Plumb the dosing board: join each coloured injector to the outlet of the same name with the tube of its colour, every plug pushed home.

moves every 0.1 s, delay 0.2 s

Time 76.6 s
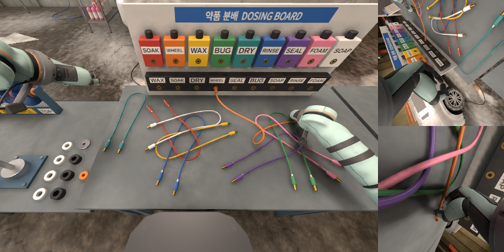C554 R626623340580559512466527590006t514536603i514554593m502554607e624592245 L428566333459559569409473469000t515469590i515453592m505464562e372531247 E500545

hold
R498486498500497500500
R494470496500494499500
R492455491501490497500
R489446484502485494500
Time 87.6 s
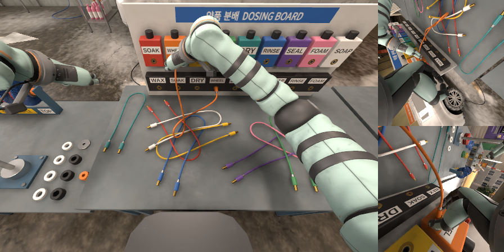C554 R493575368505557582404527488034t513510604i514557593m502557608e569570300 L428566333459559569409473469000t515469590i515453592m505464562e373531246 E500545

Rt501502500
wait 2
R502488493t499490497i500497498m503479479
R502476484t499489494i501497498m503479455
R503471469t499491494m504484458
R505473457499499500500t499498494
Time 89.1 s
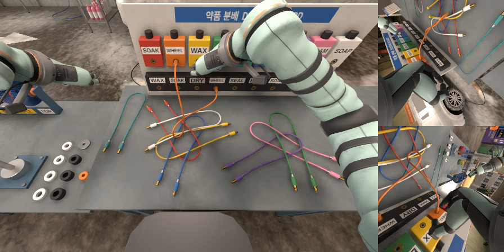C554 R517562341503558581405526485022t513511591i515554592m506537563e596567293 L428566333459559569409473469000t515469590i515453592m505464562e372531246 E500545

R556502488499499500500t501505499e540504462
R556502488t501506499e537504459
R557502488e532504458
R557501488499500499500t501505500e528503457
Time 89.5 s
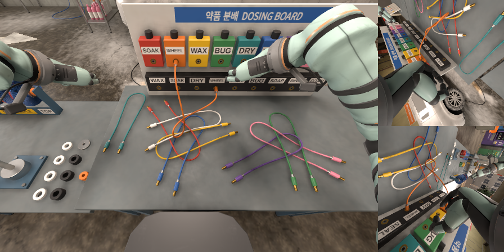C554 R539563337503558581405527485016t514517591i515554592m506537563e615569277 L428566333459559569409473469000t515469590i515453592m505464562e372531246 E500545

R556502488t500504500e523503458
R555502489t500504500e519504460
R552502489t500503500e514505465
R547501490499499499500t500503500e509505472
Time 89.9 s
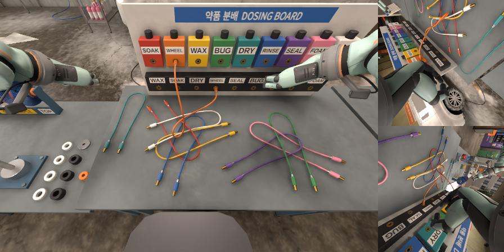C554 R563565332502559581405526483010t515523590i515554592m506537563e628571259 L428566333459559569409473469000t515469590i515453592m505464562e372531246 E500545

R538501492t500503500
R528500494
R515500496t500502500
R505499498t500502500
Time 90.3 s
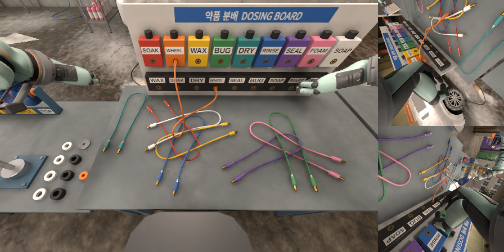C554 R586566327501560580405527481006t515527590i515554592m506537563e632573246 L428566333459559569409473469000t515469590i515453592m505464562e372531246 E500545

hold
Rt500502500
Rt500500499i500497499m500500499
Rt501508495i502490495m500500498
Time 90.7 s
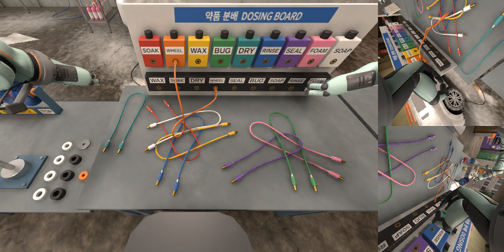C554 R590566327502560580406527482004t515529590i515554592m506537563e632573244 L428566333459559569409473469000t515469590i515453592m505464562e372531246 E500545

R499499499t500501500i500496500m499500500
R498499499t500499501i500498501m500500501
Rt501505498i501494498m500500499
Rt500499501i500499501m500500501
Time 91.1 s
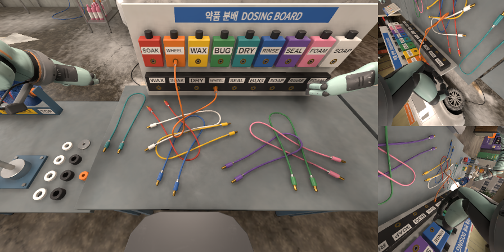C554 R590566327502560580406527482000t515533588i516547589m505537562e632573244 L428566333459559569409473469000t515469590i515453592m505464562e372531246 E500545

Rt500505498i500495498m500500499
Rt499497502i499503502m500500501
B500498500
B499494500
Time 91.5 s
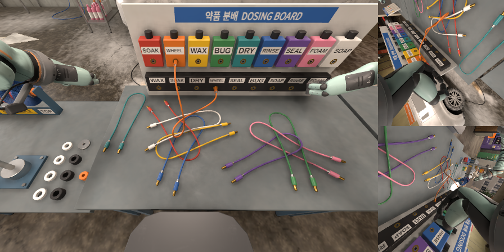C554 R589566327502560580406527482000t515534589i516545590m505537562e632573244 L428566333459559569409473469000t515469590i515453592m505464562e372531246 E500545

Ri500501501 B499487500
B498479500
B497472500
B497465500
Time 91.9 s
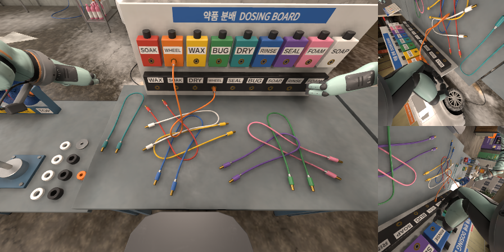C554 R590566327502560580406528482000t515532590i516548592m505537563e633573244 L428567333459559569409473469000t515469590i515453592m505464562e373531246 E500545

R503499498 B496459500
B495453500
B495448500
B495444500
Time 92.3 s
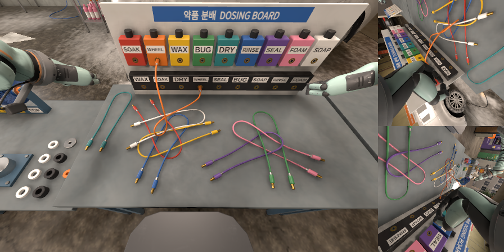C554 R590566327502560580406527482000t515531590i516548592m505537563e630573244 L428566333459559569409473469000t515469590i515453592m505464562e370531247 E500545

B495440500
B494436500
B493433500
B493432500
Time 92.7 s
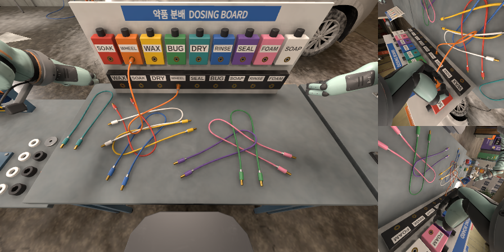C554 R590566327502560580406527482000t515531590i516548592m505537563e629573244 L428566333459559569409473469000t515469590i515453592m505464562e369531247 E500545

B494430500
B494429500
B493430500
B493431500
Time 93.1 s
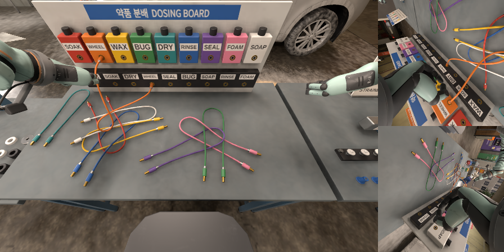C554 R589566327502560580406527482000t515531590i516548592m505537563e629573244 L428566333459559569409473469000t515469590i515453592m505464562e368531247 E500545

B494433500
B494435499
B494438499
B494442500
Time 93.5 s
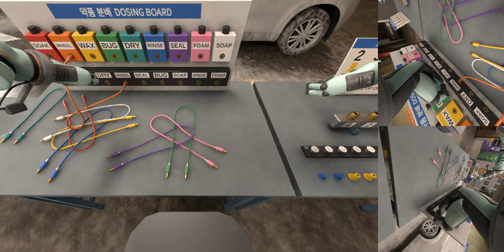C554 R589566327502560580405527482000t515531590i516548592m505537563e628573244 L427566333458559569409473469000t515469590i515453592m505464562e368531247 E500545

B495447500
B495452500
B496457500
B497463500
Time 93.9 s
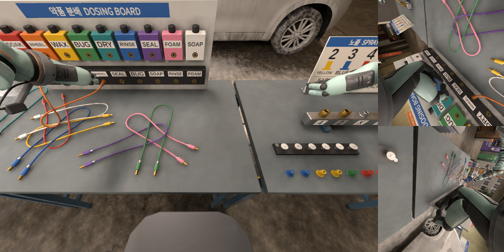C554 R589566327501560580405527482000t515531590i516548592m505537563e629573244 L427566333458559569409473469000t515469590i515453592m505464562e369531247 E500545

B497470500
B498477500
B498483500
B499490500
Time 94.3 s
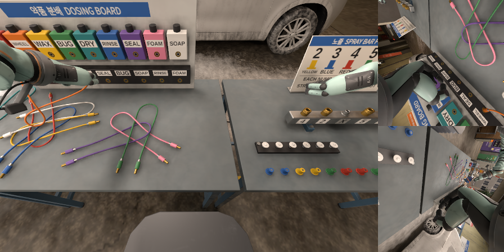C554 R589567327501560580405527482000t515531590i516548592m505537563e631573244 L427566333458559569409473469000t515469590i515453592m505464562e371531246 E500545

hold
hold
hold
hold
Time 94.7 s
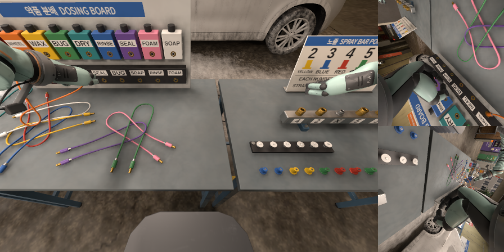C554 R589566327502560580405527482000t515531590i516548592m505537563e632573244 L427566333458559569409473469000t515469590i515453592m505464562e372531246 E500545

hold
Lt500505506m499506502
Lt499514511m499502506
Lt499514510m499496512
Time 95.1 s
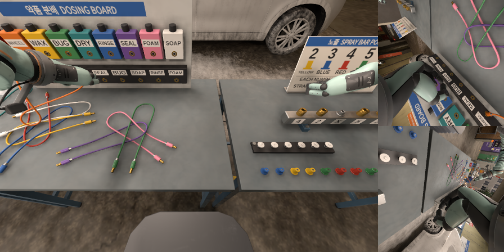C554 R589566327502560580406527482000t515531590i516548592m505537563e633573244 L428566333459559569409473469000t515469591i515453592m505464562e372531246 E500545

Lt499511507m500494513
Lt499507504m500496511
Lt499505503m500498508
Lt499504502m500499507
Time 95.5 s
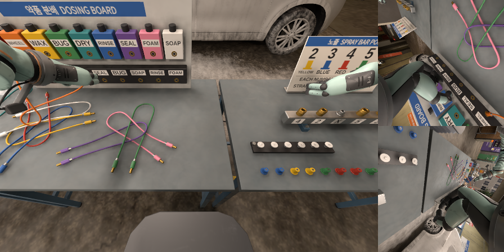C554 R589566327502560580406527482000t515531590i516548592m505537563e633573244 L428566333459559569409473469015t514484602i515452592m505463576e372531246 E500545

Lm500499507
Lt500501500m499499507
Lm499499507
Lm500498507
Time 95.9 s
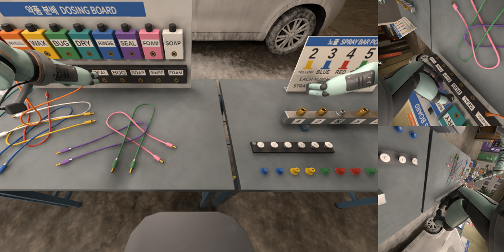C554 R589566327502560580406527482000t515531590i516548592m505537563e632573244 L428566333459559569409473469020t513489605i515452592m505461585e372531246 E500545

Lm500498506
L500500499500499500500m500497506
L502505498500496500500m500497506
L504510498500491500500m500496506
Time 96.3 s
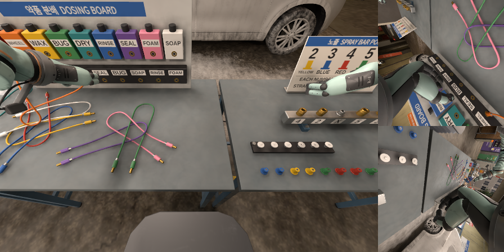C554 R589566327502560580406527482000t515531590i516548592m505537563e632573244 L428566333458559569409473468021t513489605i515452592m504459594e372531246 E500545

L505511502500485500500m500496506
L505511505500479500500m500495506
L507511503500476500500
L509512499500475500500m500498502
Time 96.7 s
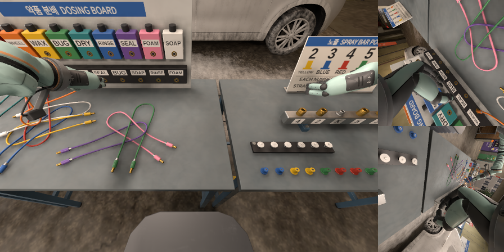C554 R589566327502560580406527482000t515531590i516548592m505537563e633573244 L429571334447560560416473453023t513489604i515452592m504454602e373535252 E500545

L509512494500475500500
L508513489501476500500
L507514484501476500500
L506513481500476500500
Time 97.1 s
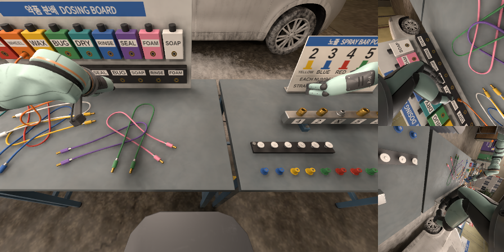C554 R589566327502560580406527482000t515531590i516548592m505537563e632573243 L432577332429560537439473426025t513489604i515452592m503451605e380541269 E500545

L505513479500476500500
L504513477500475500500
L503512477500475500500
L503512480500476500500e530471518
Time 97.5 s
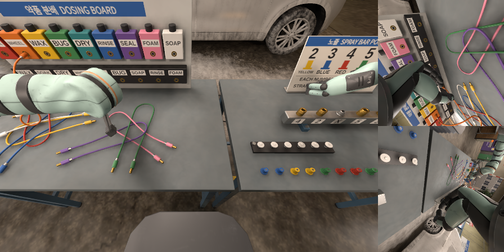C554 R589566327502560580406527482000t515531590i516548592m505537563e632573243 L434583324421560513465473410025t513489604i515452592m503451605e389541280 E500545

L503512484500476500500e530470516
L503512488500475500500e529479515
L503512490500475499500e525489513
L502513491500475499500
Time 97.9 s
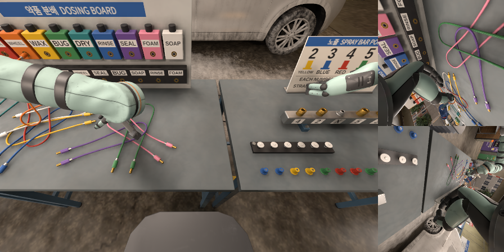C554 R589566327502560580406527482000t515531590i516548592m505537563e632573243 L435589315421559484500473404025t513489604i515452592m503451605e401529288 E500545

L502513491500476500500
L502513490500476500500
L501513490501476499500
L501513490501476499500
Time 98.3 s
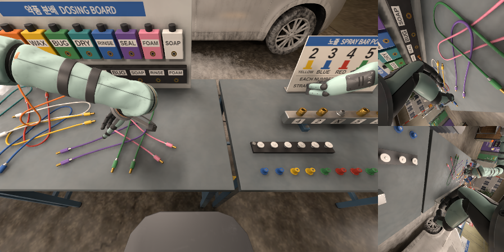C554 R589566326502560580406527482000t515531590i516548592m505537563e632573243 L437596309435559452540473412025t513489604i515452592m503451605e412525293 E500545

L500514491500476499500
L499514491500476499500
L499514491500476500500
L498514491500477500500
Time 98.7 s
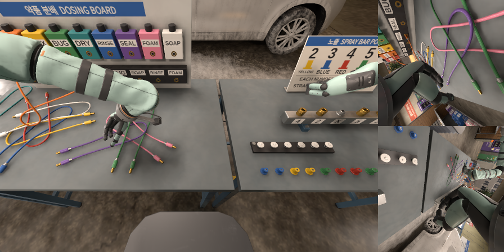C554 R589566326502560580405527482000t515531590i516548592m505537563e632573243 L438603305457559432569473433025t513489604i515452592m503451605e417525295 E500545

L497514491500480500500
L497514492500484499500
L497514492501491499500
L498513493501497500500
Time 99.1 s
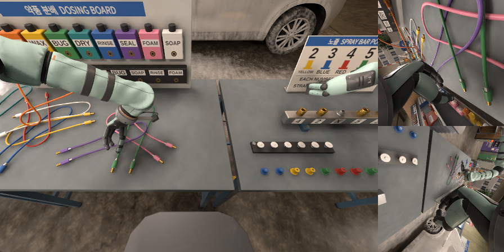C554 R589566326502560580405527482000t515531590i516548592m505537563e632573243 L439609301479559422586473456025t513489604i515452592m503451605e418528297 E500545

L499507495500499500500
hold
L499499499
hold
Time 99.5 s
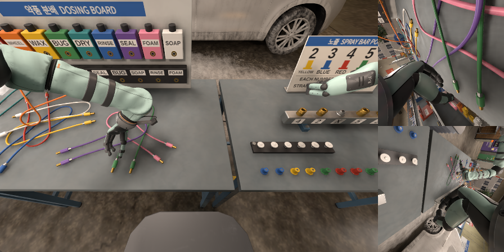C554 R589566326502560580405527482000t515531590i516548592m505537563e632573243 L439614299486559421589473464025t513489604i515452592m503451605e417531297 E500545

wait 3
L499499500
hold
L499499499
hold
hold
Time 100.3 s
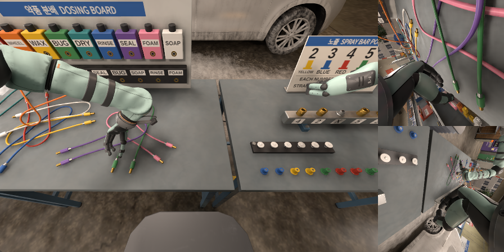C554 R589566326502560580405527482000t515531590i516548592m505537563e632573243 L438614299486559421589473464025t513489604i515452592m503451605e417532297 E500545

L498502497502499500500
L496506495504498499500
L496509493506497499500
L496511492507496499500
L497511492505497499500
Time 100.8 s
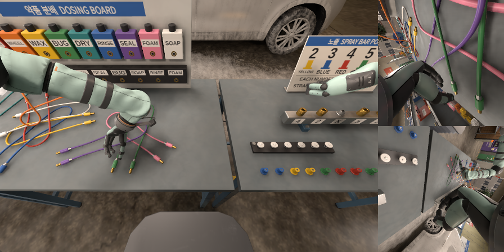C554 R589566326502560580405527482000t515531590i516548592m505537563e632573243 L438616298488562423590474465025t513489604i515452592m503451605e415532297 E500545

L498509494503498499500
L498506496
L499504497
L499502498
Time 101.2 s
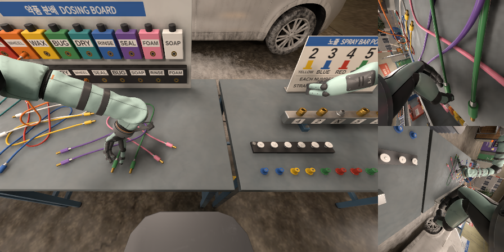C554 R589566326502560580406527482000t515531590i516548592m505537563e632573243 L437621296492567427591475467025t513489604i515452592m503451605e413534296 E500545

hold
hold
hold
Lt500488500
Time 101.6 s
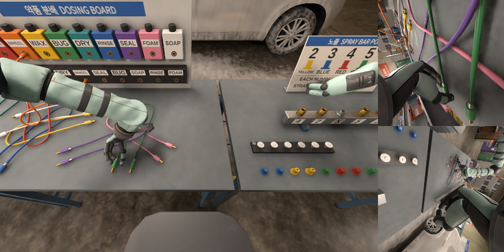C554 R589566326502560580405527482000t515531590i516548592m505537563e632573243 L437623295492567427591475467025t513489604i515452592m503451605e412536296 E500545

Lt500482500
hold
hold
Lt500495500
Lt500494499
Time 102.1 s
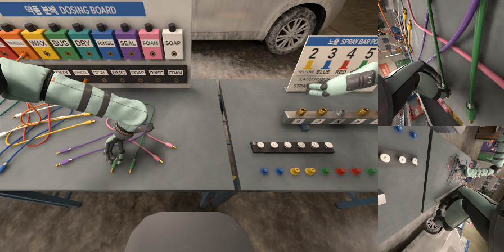C554 R589566326502560580405527482000t515531590i516548592m505537563e632573243 L437623295492567427591475467011t513475605i515452592m503451605e412535296 E500545

Lt500492499
Lt500491498
Lt500491497
Lm500502500
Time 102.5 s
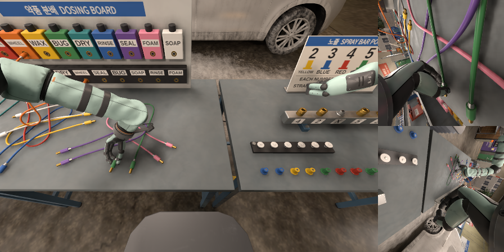C554 R589566326502560580405527482000t515531590i516548592m505537563e632573243 L437623295492567427591475467009t513472605i515452592m503450605e412535296 E500545

hold
hold
L499501499495500501500
L500503500490500502500
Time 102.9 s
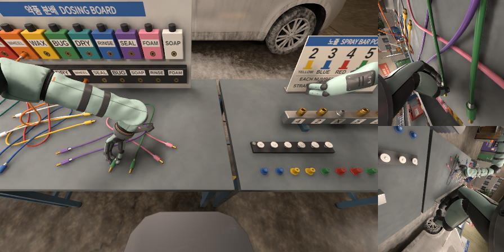C554 R589566326502560580405527482000t515531590i516548592m505537563e632573243 L437623295492567427591475467008t512471605i515451592m503450606e412535296 E500545

L500502500492500501500
hold
L499500498
hold
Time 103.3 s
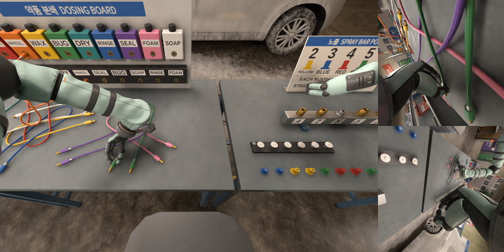C554 R589566327502560580405527482000t515531590i516548592m505537563e632573243 L437623295491560420591474470008t512471604i515451592m503450606e415538298 E500545

Lt502491499m501502499
Lt505479492m501503498
Lm501504497
Lt505480492m501505497
Lm501507496
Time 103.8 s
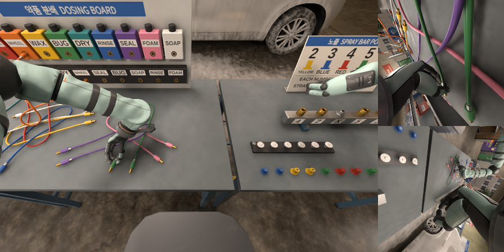C554 R589566326502560580405527482000t515531590i516548592m505537563e632573243 L437623295491559420591473470008t512470605i515451592m503450606e415538298 E500545

Lt503482492m501509497
Lt502482493m501510497
hold
hold
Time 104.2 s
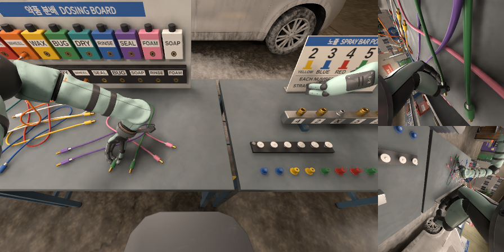C554 R589566327502560580405527482000t515531590i516548592m505537563e632573244 L437623295491559420591473470007t514469605i515450592m504450605e415538298 E500545

hold
L499489502501505500500e499497499
L500478504500511500500e501487498
L502472505500518500500
L502470505500523500500
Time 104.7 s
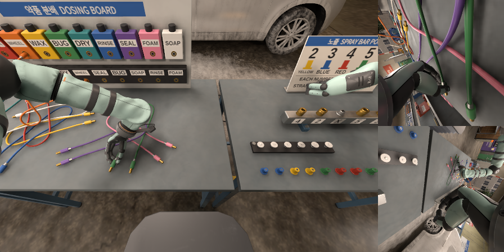C554 R589566327502560580405527482000t515531590i516548592m505537563e632573243 L437621296488560421591474467007t514469605i515450592m504450606e415537297 E500545

L502470505499525501500
L500471506497526502500
L499473506496526502500e502487497
L499473507496525503500e500489496
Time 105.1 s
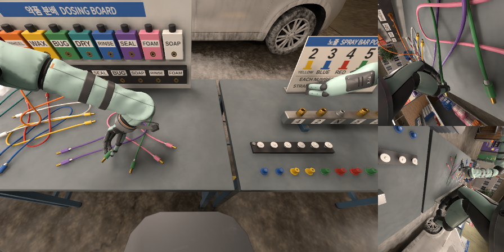C554 R589567327502560580405527482000t515531590i516548592m505537563e632573243 L437609299463559428575474440007t515469605i515450593m504450606e417527296 E500545

L498473507496525504500
L498473507497525504500
L497474506497525505500
L496474507497525506500
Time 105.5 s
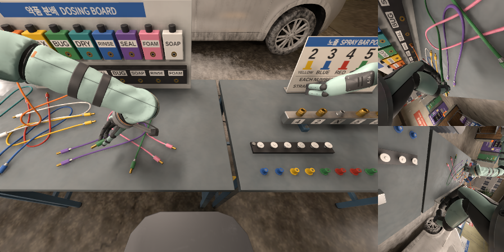C554 R589567327502560580406527482000t515531590i516548592m505537563e632573243 L436598303436553445548472417007t515469605i515450593m504450606e418521294 E500545

L497474510498525505500
L497474514499525505500
L498475522499525504500
L500475530499526503500
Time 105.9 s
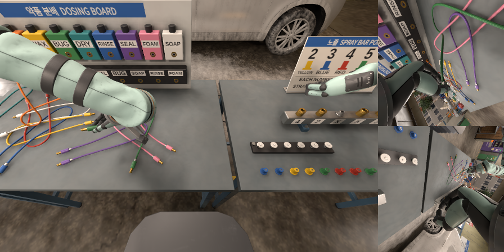C554 R589567327502560580405527482000t515531590i516548592m505537563e632573244 L434586308416546472515471406007t516469605i515449593m504450606e414516290 E500545

L498474533500526503500
L495472533501526502500e461536485
L492470530501525501500
L489469526501525501500
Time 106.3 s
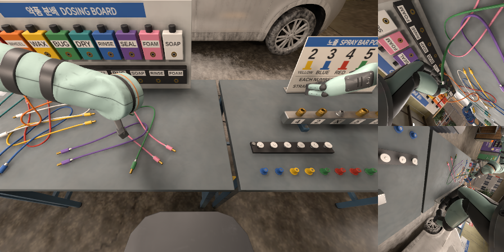C554 R589567327502560580405527482000t515531590i516548592m505537563e632573244 L434575321409541507479469407007t516469605i515449593m504450606e401522285 E500545

L486469521501526502500
L484470516501527502500
L484471509501527501500
L484474503501527500500
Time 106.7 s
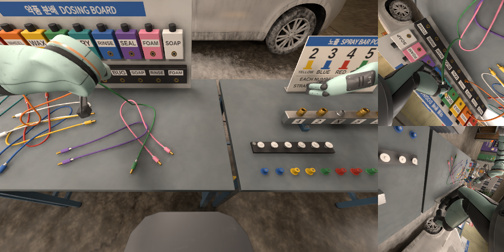C554 R589566326502560580406527482000t515531590i516548592m505537563e632573243 L431562334417539541447469421007t516469605i515449593m504450606e386531274 E500545

L486478495501527500500
L489483489500527499500
L493492487498526498500
L497500490497526498500
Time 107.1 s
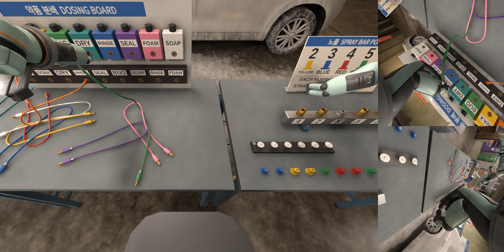C554 R589566327502560580406527482000t515531590i516548592m505537563e632573243 L425551337440537570420469448007t516469605i515449593m504450606e375529252 E500545

L498510502495526497500
L497519514494525497500
L497531523494519498500
L498542527494513498500
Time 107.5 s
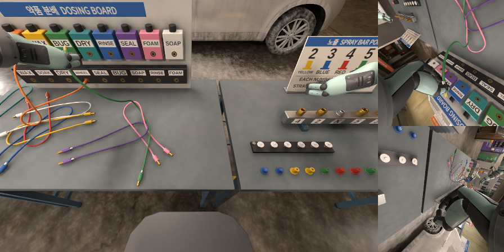C554 R589566327502560580406527482000t515531590i516548592m505537563e632573244 L424551335472542586406469485007t516469605i515449593m504450606e372525237 E500545

L499550526493507499500
L499553525493502500500e504522534
L500554524494500500500e507523535
L501554524494500500500e509525534
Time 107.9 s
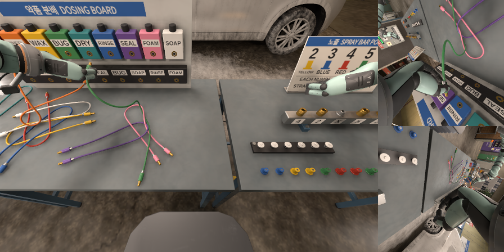C554 R589566327502560580406527482000t515531590i516548592m505537563e633573244 L424566345491550586404472507006t516469605i515449593m504451606e372532248 E500545

L501553527495500500500e511530533
L500550530497500501500
L500538532
L500523533
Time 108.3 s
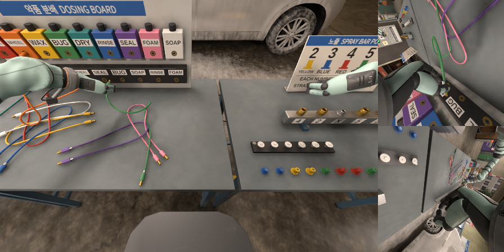C554 R589566326502560580406527482000t515531590i516548592m505537563e633573243 L424590356493558581404474510006t516469605i515449593m504451606e376543262 E500545

L500511527
L501503519
L501499509
L500498502
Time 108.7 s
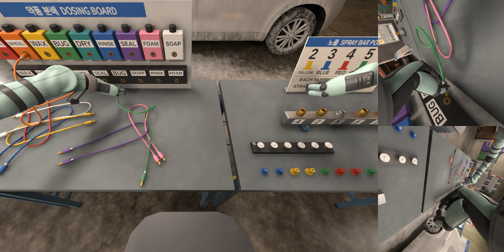C554 R589567327502560580406527482000t515531590i516548592m505537563e632573243 L424607372493560580404473511006t516469605i515449593m504451606e383556274 E500545

hold
hold
L500498499
hold
